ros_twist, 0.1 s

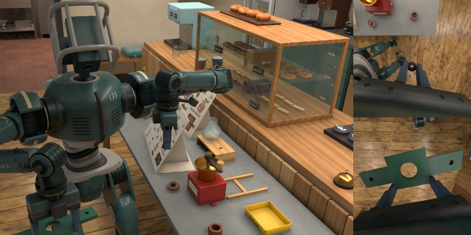R 502 -283 334, -1 0 -100, -1 100 0, 83. L 375 121 407, 0 0 -100, 89 -45 0, 21. Base. Camera 1249 -477 982, -74 53 -42, 57 82 3

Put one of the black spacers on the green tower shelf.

right_twist: {linear: {x: 0.000, y: 0.000, z: 0.000}, angular: {x: 0.00, y: 0.00, z: 0.00}}
right_gripper: {position: 0.072}
left_twist: {linear: {x: 0.000, y: 0.000, z: 0.000}, angular: {x: 0.00, y: 0.00, z: 0.00}}
left_gripper: {position: 0.014}
cmd_vel: {linear: {x: -0.183, y: 0.023}, angular: {z: 0.08}}
